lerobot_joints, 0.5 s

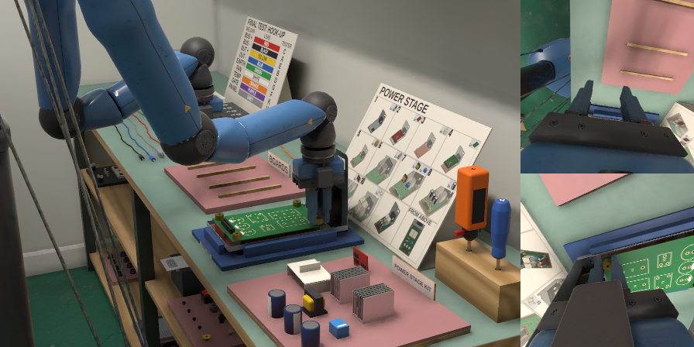R joints -21 19 74 0 -94 117, 520 -43 62, 0 0 -100, -100 9 0, 16. L joints 7 -8 122 0 -113 -97, 368 252 137, 0 0 -100, 100 0 0, 50. Torso joints 729. Base. Camera -138 -1462 704, 33 88 -33, 93 -36 -3
{"right_j1.pos": -21.5, "right_j2.pos": 19.2, "right_j3.pos": 74.3, "right_j4.pos": -0.1, "right_j5.pos": -93.6, "right_j6.pos": 116.7, "right_grip.pos": 17, "left_j1.pos": 7.1, "left_j2.pos": -8.3, "left_j3.pos": 121.6, "left_j4.pos": -0.1, "left_j5.pos": -113.3, "left_j6.pos": -97.1, "left_grip.pos": 53, "t1.pos": 728.9, "forward.pos": 0.0, "left.pos": 0.0, "turn_left.pos": 0.0}

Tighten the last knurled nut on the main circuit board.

{"right_j1.pos": -21.5, "right_j2.pos": 19.0, "right_j3.pos": 75.2, "right_j4.pos": -0.1, "right_j5.pos": -94.2, "right_j6.pos": 108.8, "right_grip.pos": 33, "left_j1.pos": 7.1, "left_j2.pos": -8.3, "left_j3.pos": 121.6, "left_j4.pos": -0.1, "left_j5.pos": -113.3, "left_j6.pos": -97.1, "left_grip.pos": 53, "t1.pos": 728.9, "forward.pos": 0.1, "left.pos": -0.1, "turn_left.pos": 0.0}
